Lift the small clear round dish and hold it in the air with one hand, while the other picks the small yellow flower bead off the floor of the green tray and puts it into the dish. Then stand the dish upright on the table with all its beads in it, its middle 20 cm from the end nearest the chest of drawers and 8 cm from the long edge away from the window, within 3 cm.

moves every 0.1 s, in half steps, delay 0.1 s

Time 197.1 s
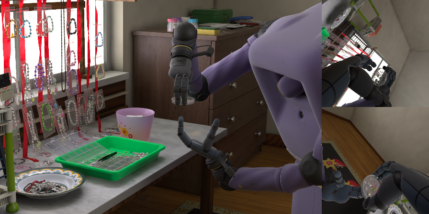C514 R521585626499600498480498402060t517503606i526579607m507579607e536593702 L531602623500400500600500494083t517511604i526408607m507408607e607621580

R555504483500480500500
R540502490500486500500
R522502496499492498500
hold
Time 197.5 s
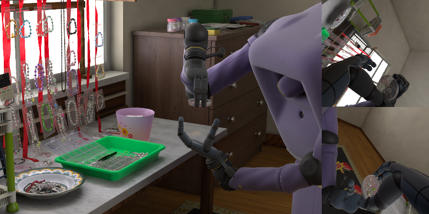C514 R531585623500600498492498400060t517503606i526579607m507579607e537594699 L531602623500400500600500494083t517511604i526408607m507408607e607621580

hold
hold
hold
hold
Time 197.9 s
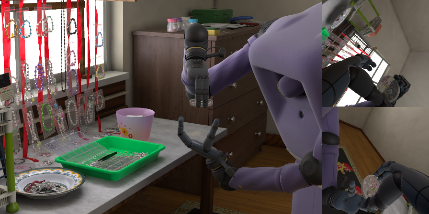C514 R531585623500600498494498400060t517503606i526579607m507579607e537594699 L531602623500400500600500494083t517511604i526408607m507408607e607621580

hold
hold
Rt501510500
hold
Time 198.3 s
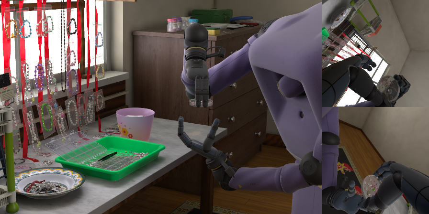C514 R531585623500600498494498400060t517503606i526579607m507579607e537594699 L531602623500400500600500494083t517511604i526408607m507408607e607621580

hold
hold
hold
hold
